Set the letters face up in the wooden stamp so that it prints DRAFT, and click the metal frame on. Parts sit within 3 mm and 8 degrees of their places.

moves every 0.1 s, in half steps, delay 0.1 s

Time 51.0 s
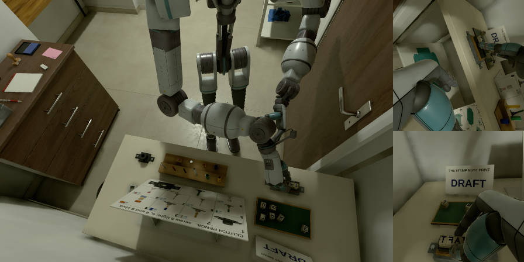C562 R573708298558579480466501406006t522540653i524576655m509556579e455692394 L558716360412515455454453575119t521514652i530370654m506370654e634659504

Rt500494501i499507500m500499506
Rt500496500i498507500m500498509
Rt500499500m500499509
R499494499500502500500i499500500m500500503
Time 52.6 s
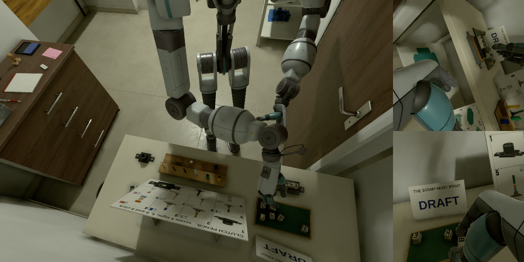C562 R560702280543581459432500427013t522535653i523581655m509555593e465691387 L558716360412515455454453575119t521514652i530370654m506370654e633659504

R479520473
R488516484
hold
hold
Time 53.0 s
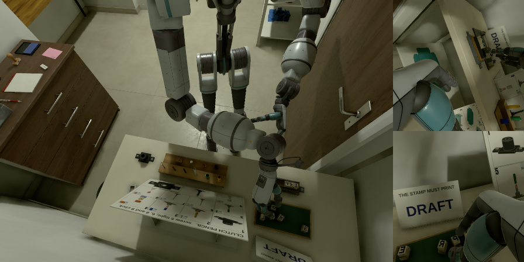C562 R555707274540581458427500431013t522535653i523581655m509555593e465690385 L558716360412515455454453575119t521514652i530370654m506370654e634659504

R500500500
R500500500
hold
R506500494
R513502490
R522502482
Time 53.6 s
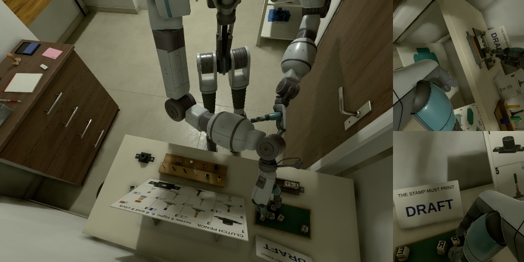C562 R555707273540581457427500431013t522535653i523581655m509555593e465690385 L558716360412515455454453575119t521514652i530370654m506370654e634659504

R526506478499498501500
R527510476499496501500
R526518481
R517522486500498500500
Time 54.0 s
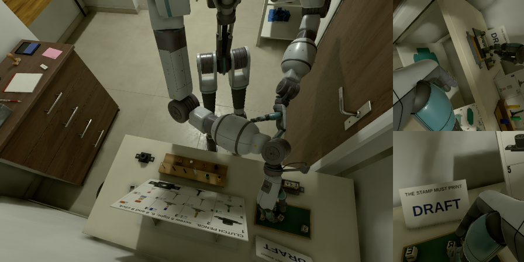C562 R560708269540581458428499430013t522535653i523581655m509555593e470688382 L558716360412515455454453575119t521514652i530370654m506370654e633659504

R510522490e504498493
R504516496e499498496
R501510499
hold
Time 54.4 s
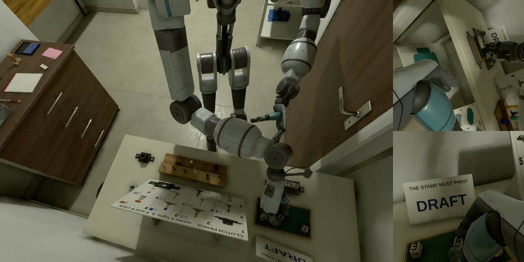C562 R562712267540581458429499430013t522535653i523581655m509555593e471688380 L558716360412515455454453575119t521514652i530370654m506370654e633659504

hold
hold
hold
Rt499502500i500497500
Rt500504500i501495500
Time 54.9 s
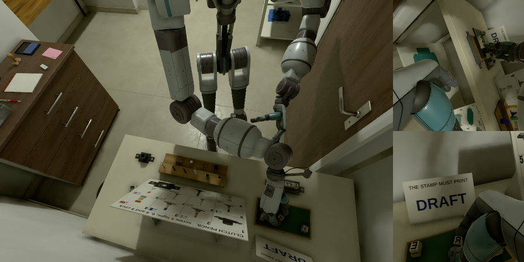C562 R562713267540581458429499430013t522535653i523581655m509555593e471688381 L558716360412515455454453575119t521514652i530370654m506370654e634659504

Ri501495500
Rt500504500i501495500
Rt500503500i501495500
Rt500503500i500497500
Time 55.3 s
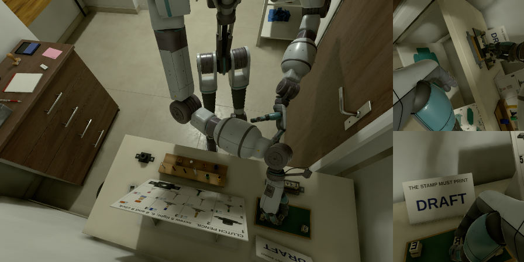C562 R562713267540581458429499430006t522539653i524575655m509555593e471688381 L558716360412515455454453575119t521514652i530370654m506370654e634659504

Ri500496499m500500499
Rt501507498i501492497m500500496
Rt501511497i502489496
Rm500500496
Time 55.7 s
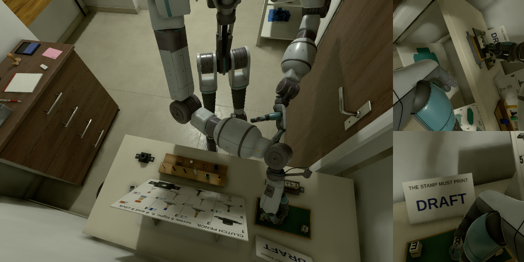C562 R562713267540581458429499430004t522539653i524573655m509555590e471688381 L558716360412515455454453575119t521514652i530370654m506370654e634659504

R500494500t501512497i502489497m500500496
R500484500m500500496
R500470506m500500496
R503456514
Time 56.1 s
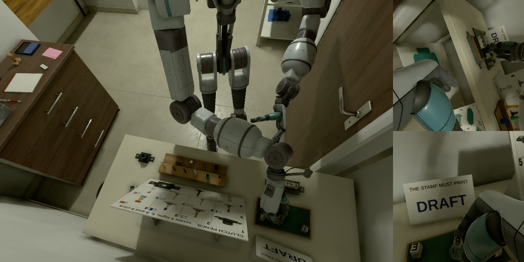C562 R562711267540581458429499430003t522540653i525573655m509555585e471688381 L558716360412515455454453575119t521514652i530370654m506370654e634659504

R505452531497492503500m500500496e484502501
R506452550494482506500e465504506
R507464565490474507500m500500496e449508516
R509474572489472508500e443508522
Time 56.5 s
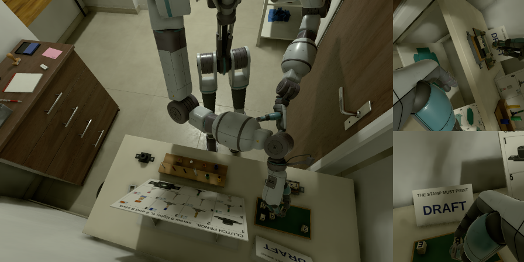C562 R563701275542581459434495425003t522540653i525573655m509555581e468688381 L558716360412515455454453575119t521514652i530370654m506370654e634659504

R509486575487470507500e439506523
R510490574487468507500e436504523
R510498568489468505500e436500520
R507504562487470504500e436498517
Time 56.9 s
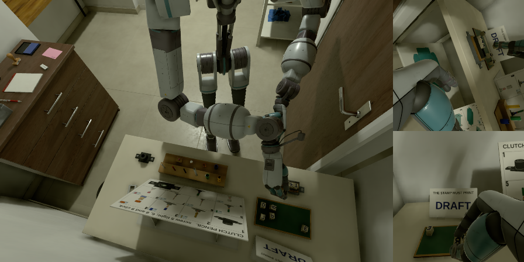C562 R566698290545580461452485414003t522540653i525573655m509555579e457690386 L558716360412514455454453575119t521514652i530370654m506370654e634659504

R505510551487472504500e440496513
R504516538489476503500e448494509
R504518521493482501500
R503522511
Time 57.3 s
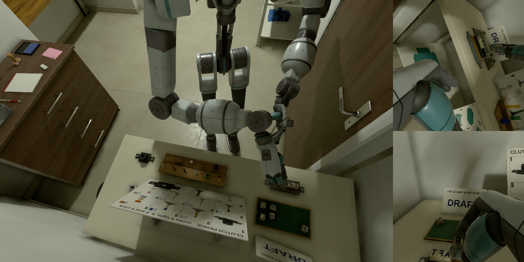C562 R567699299550578462468476408003t521540653i525573655m509555579e446689388 L558716360412515455454453575119t521514652i530370654m506370654e634659504

R500518506
R500510503
hold
hold
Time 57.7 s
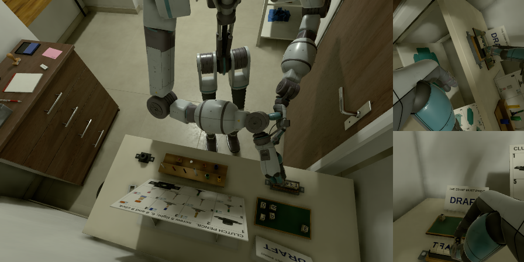C562 R567702300551578463470476408003t521540653i525573655m509555579e443689390 L558716360412515455454453575119t521514652i530370654m506370654e634659504

hold
R501508499490500490500
R503516500482498484500
R501522504485498487500
R503516503494500494500
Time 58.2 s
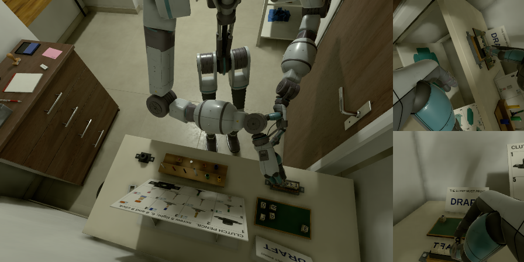C562 R568704300555573459469472409003t521540653i525573655m509555579e442690393 L558716360412515455454453575119t521514652i530370654m506370654e634659504

R503510503504500496500t503512497m500501499
R503506503513500496500e500498492
R500502497523500495500
R499502493533500493500
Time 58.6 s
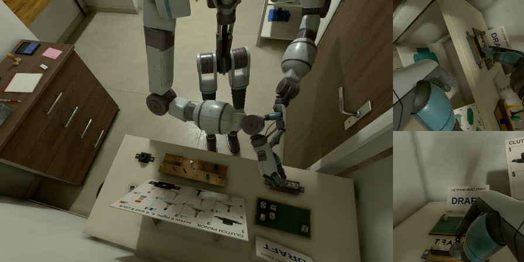C562 R568706301558571460469474409004t522540653i525573655m509556578e441690395 L558716360412515455454453575119t521514652i530370654m506370654e634659504

R499502487537500492500
R502506487534500492500e505488465
R504506490521498496500e503490472
R504504493
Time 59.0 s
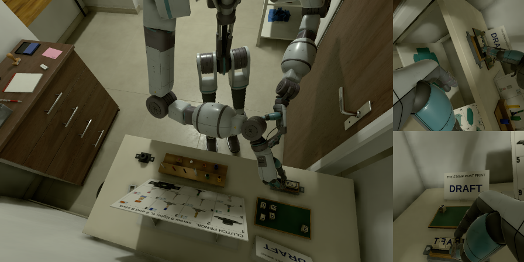C562 R568707299562575477467497406004t522541653i525574655m509556578e442689389 L558716360412515455454453575119t521514652i530370654m506370654e633659504

R501506499
R501506499
R501506499
hold
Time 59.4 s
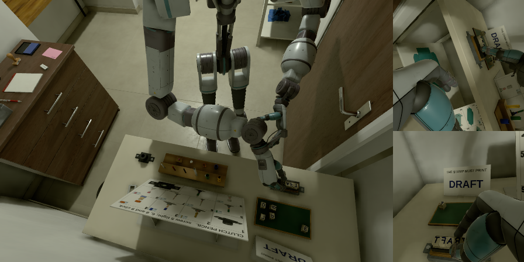C562 R569708299562576480468501405004t522541653i525574655m509556578e443688388 L557716360412515455454453575119t521514652i530370654m506370654e634659504

hold
hold
Rt502510497i501490497
Rt500504499i500496499
Rt500499500i501500500
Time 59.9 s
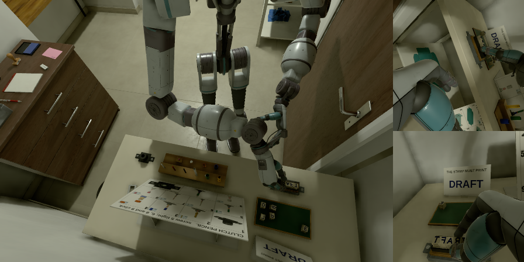C562 R569708299562576480468501405004t522540653i524574655m509556578e443688388 L558716360412515455454453575119t521514652i530370654m506370654e634659504

Ri500501500
Ri500501500
Rt500499500
Rt500498500i500502500
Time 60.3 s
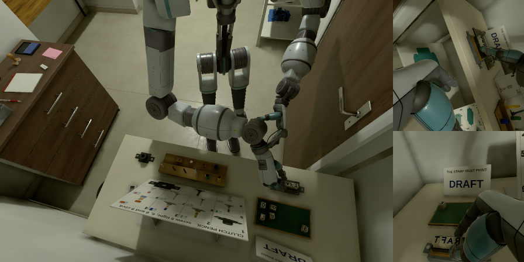C562 R569708299562576480468501405006t522539653i525575655m509556578e443688388 L558716360412515455454453575119t521514652i530370654m506370654e634659504

Rt500494500i499507500m500499502
Rt500494500i499508500m500499507
Rt499495500i498507500
Rt499500500i499502500m500500507
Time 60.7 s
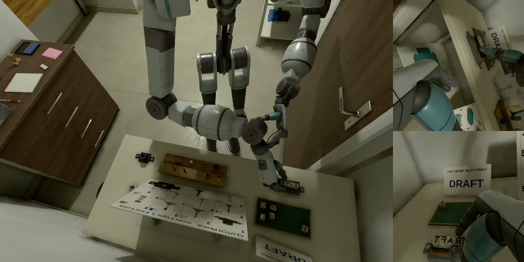C562 R569709298562576480468501405015t522533653i524582655m509555583e443688388 L558716360412515455454453575119t521514652i530370654m506370654e634659504

R499490499503500503500t500502500i500499500
R499478499503500506500t500502500i500498500
R494470494503500514500m500500503
R492472491505500523500
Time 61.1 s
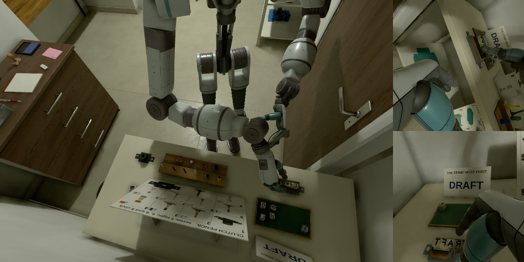C562 R569706298560577481468501405014t522534653i523582655m509555588e443688386 L558716360412515455454453575119t521514652i530370654m506370654e634659504

R483474483507500530500m500500503e519480442
R475476474509498536500m499500503e518472432
R462480467509498538500e513468429
R453484460509498538500e508466434
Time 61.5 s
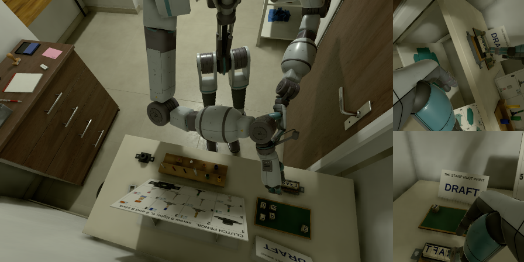C562 R564701295543589485469499405013t522534653i523582655m508554592e447684377 L558716360412515455454453575119t521514652i530370654m506370654e633659504

R441494454511498537500m500500501e500466439
R436496448509498536500e494464442
R437500449508498531500e490466452
R444506457507500527500e488472464
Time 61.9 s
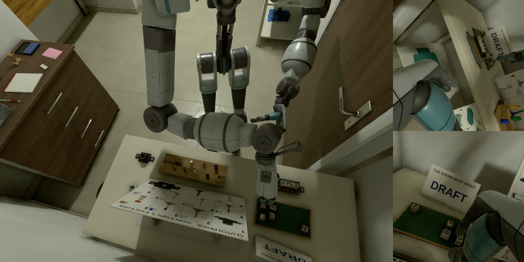C562 R551700285520598491470497405013t522534653i523582655m508554593e447677365 L558716360412515455454453575119t521514652i530370654m506370654e633659504

R454508467505500517500e486480477
R468508475501500510500
R479508487
R492502494
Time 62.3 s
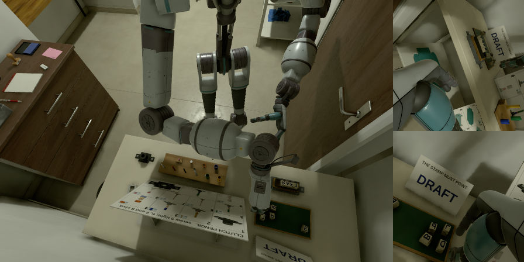C562 R542702279509599493471496404013t522534653i523582655m508554593e444673359 L558716360412515455454453575119t521514652i530370654m506370654e634659504

hold
hold
R510508499
R518514499
R527526499
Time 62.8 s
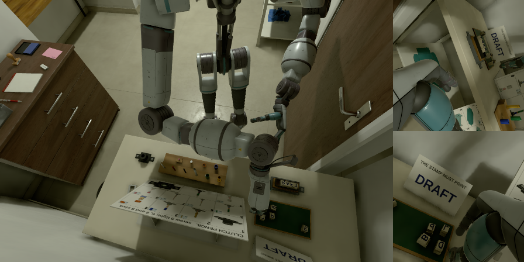C562 R542702279509599493471496405013t522534653i523582655m508554593e444673359 L558716360412515455454453575119t521514652i530370654m506370654e634659504

R530532499
R524536499
R514532497
R507524499
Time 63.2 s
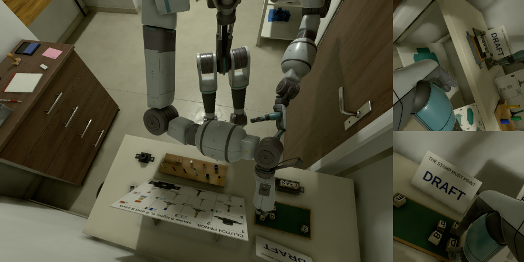C562 R547708278509599493471496405013t522534653i523582655m508554593e449675360 L558716360412515455454453575119t521514652i530370654m506370654e633659504

R503516500
hold
R500502500
hold
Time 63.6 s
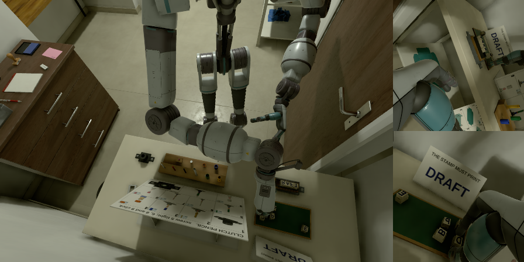C562 R548712278509599493471496405013t522534653i523582655m508554593e450676361 L558716360412515455454453575119t521514652i530370654m506370654e634659504

hold
Rt500504500i501496500
Rt500505500i501494500
Rt500505500i501494500
Rt499505500i500494500
Rt500505500i500496500
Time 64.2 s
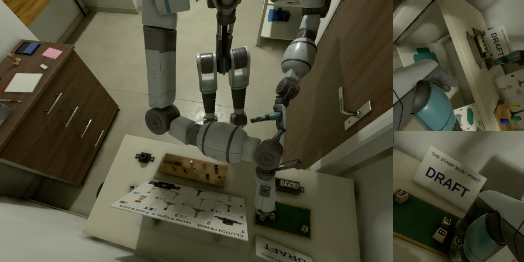C562 R548712278509599493471496405007t522538653i524577655m508554593e449676361 L558716360412515455454453575119t521514652i530370654m506370654e634659504

Rt500503499i500495499m500500499
Rt501505498i501494498m500500497
Rm500499496
R500494500t501509498i501491498m500500496e499494493
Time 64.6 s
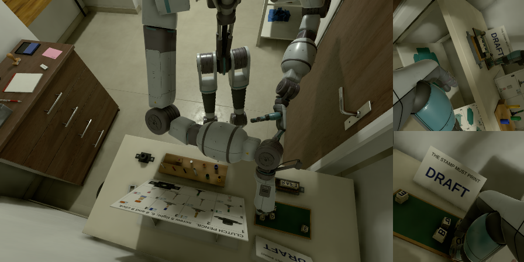C562 R548712278509599493471496405005t521539653i524574655m508554591e449676361 L558716360412515455454453575119t521514652i530370654m506370654e634659504

R500484500t501510498m500500496
R503468506t501511497i502490497m500500496
R508454514
R522446531496502501500t501512497i502488496m500500496
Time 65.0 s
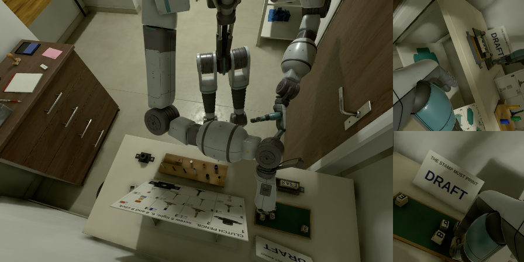C562 R548708279509599493471496405003t521540653i524574655m508554586e449675360 L558716360412515455454453575119t521514652i530370654m506370654e634659504

R542446554487502504500e527504499
R554462576480502505500t502514497i502487496m500500496e534510506
R561476583477502508500
R555494577477502508500m500501497
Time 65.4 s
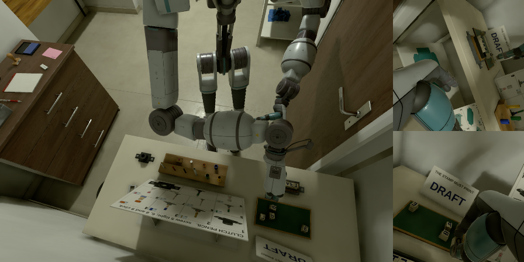C562 R556698290507598483469486406003t521541654i524574655m508554582e453675360 L558716360412515455454453575119t521514652i530370654m506370654e634659504

R544510563479502507500
R528520540484500504500
R514524520
R506520506499500501500
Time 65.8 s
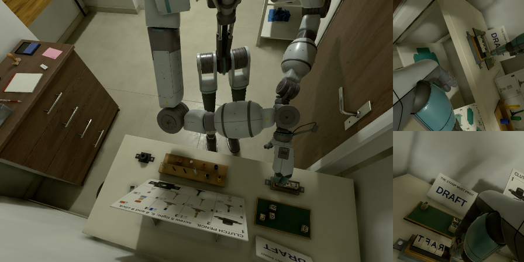C562 R564700300503595470470473409003t521541654i524574655m508555579e460679364 L558716360412514455454453575119t521514652i530370654m506370654e634659504

hold
hold
hold
R499500501
hold
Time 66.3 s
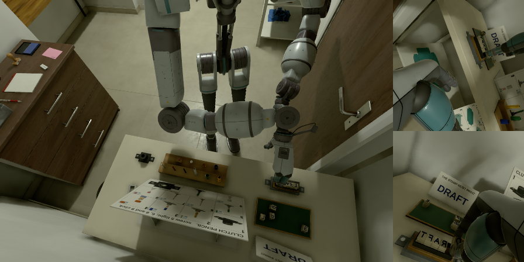C562 R565702301503595470470473409003t521541654i524574655m508555579e461680365 L558716360412515455454453575119t521514652i530370654m506370654e634659504

hold
R504506501492502500500e500498497
R508512503486502503500
R508512503489500503500
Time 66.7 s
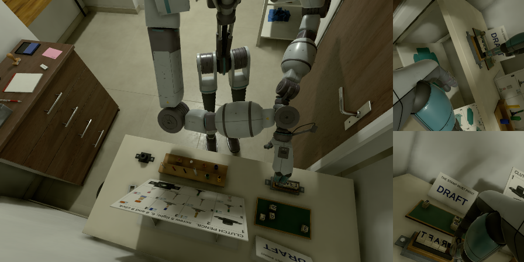C562 R565703301503594467469470410003t521541654i524574655m508555579e461680365 L558716360412515455454453575119t521514652i530370654m506370654e634659504

R508508500
R506506500
R504508501
R501508501
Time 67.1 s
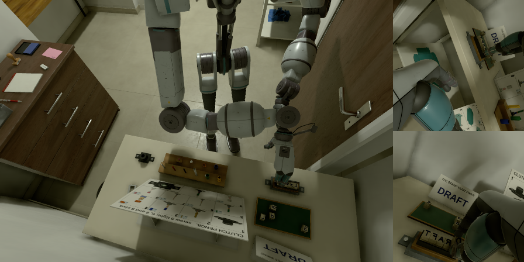C562 R566704301502593464469466411003t521541654i524574655m508555579e462680365 L558716360412515455454453575119t521514652i530370654m506370654e634659504

R500508503
R500504503506500497500
R500502503513500496500
R499500496523500495500
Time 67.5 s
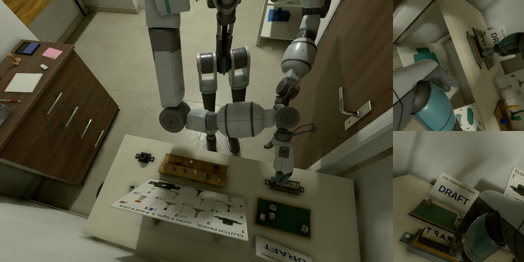C562 R566706301503594466469469410003t521541654i524574655m508555579e462680366 L558716360412515455454453575119t521514652i530370654m506370654e634659504

R497502489533500493500
R496504484536500491500e507496490
R496506484534500492500e507494490
R497508489521500496500
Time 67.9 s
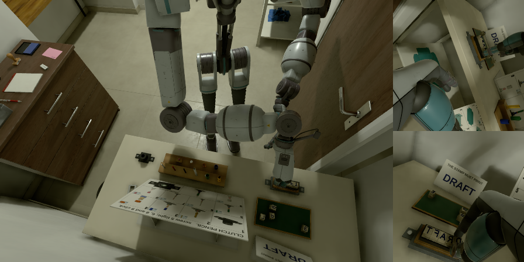C562 R566707300508599487468490406003t521541654i524574655m508555579e463680366 L558716360412515455454453575119t521514652i530370654m506370654e634659504

R500506494509500497500
hold
hold
Rt503513496m500501499
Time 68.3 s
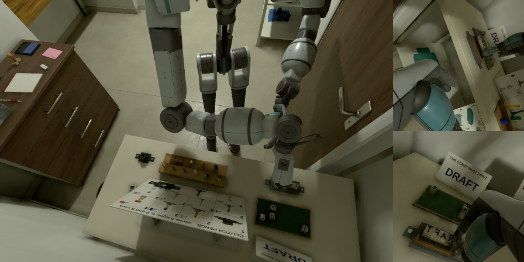C562 R566707300509599494468497405003t521541654i524574655m508555579e463680365 L558716360412515455454453575119t521514652i530370654m506370654e634659504

hold
R500502500
hold
Rt502508498i500493498m500499500
Rt501491502i498514502m500499503
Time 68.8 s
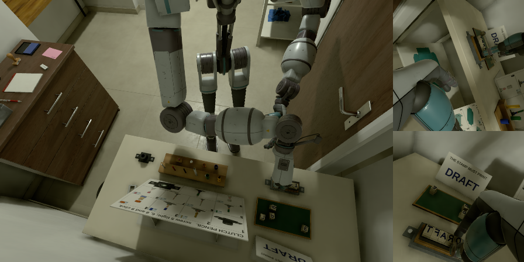C562 R566707300509599494468497405004t522541654i524574655m508556579e463680366 L558716360412515455454453575119t521514652i530370654m506370654e634659504

Rt500473503i497532502m500500505
Rt498458501i498541500m500499512
Rt499458497i499537496
Rt500473496i500525495m500499508
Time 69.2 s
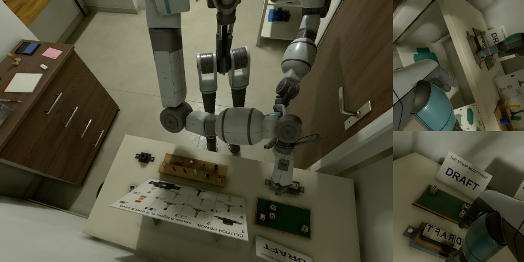C562 R566708300509599494468497405054t521508656i521611657m509555588e463680366 L558716360412515455454453575119t521514652i530370654m506370654e634659504

Rt500485496i500513497
Rt500493498
hold
R500498500t500506501i500498501
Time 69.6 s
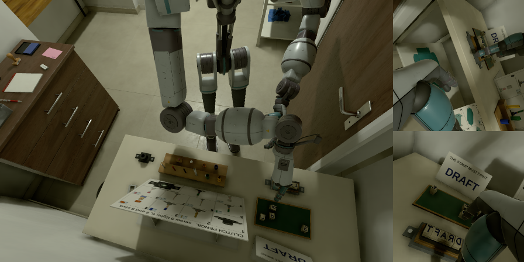C562 R566708299509599494468497405084t521487652i521629653m508554593e463680366 L558716360412515455454453575119t521514652i530370654m506370654e634659504

R497484500t500511502i500495502
R493466501500498500500t500512501i500492502
R480446505500494500500t500511500i500490501
R466436511499488501500t500510500i500492500e461486482
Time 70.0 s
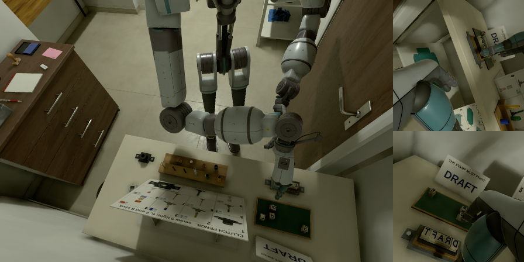C562 R565703300509599493469497405068t522499654i521620656m508554593e463680365 L558716360412514455454453575119t521514652i530370654m506370654e634659504

R442432515496476501500t500510500i500493499e423480480
R423432518490466501500t500509499i500493499e389474485
R406442524483462503500t501510493i500491500e360470499
R399450525477460502500t502511486i500490496e346462510
